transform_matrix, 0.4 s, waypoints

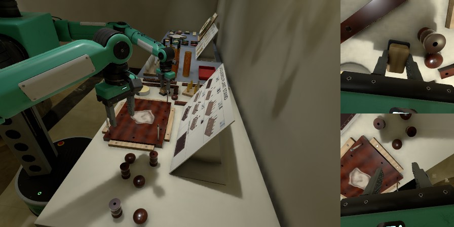R 483 -464 191, 0 0 -100, -74 -67 0, 60. L 701 1 26, 0 -1 -100, 58 -82 0, 35. Base. Camera 528 -902 514, 19 79 -58, 98 -19 5
right matrix: 0.669 -0.744 0.001 0.483 -0.744 -0.669 0.001 -0.464 0.000 -0.002 -1.000 0.191; gripper: 0.060
left matrix: 0.818 0.575 -0.001 0.701 0.575 -0.818 -0.006 0.001 -0.004 0.004 -1.000 0.026; gripper: 0.035
base: 0.000 0.000 0.000

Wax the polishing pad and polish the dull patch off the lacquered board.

right matrix: 0.672 -0.741 0.002 0.483 -0.741 -0.672 -0.004 -0.464 0.005 0.001 -1.000 0.190
left matrix: 0.818 0.575 -0.002 0.676 0.575 -0.818 -0.008 0.007 -0.006 0.005 -1.000 0.056; gripper: 0.025
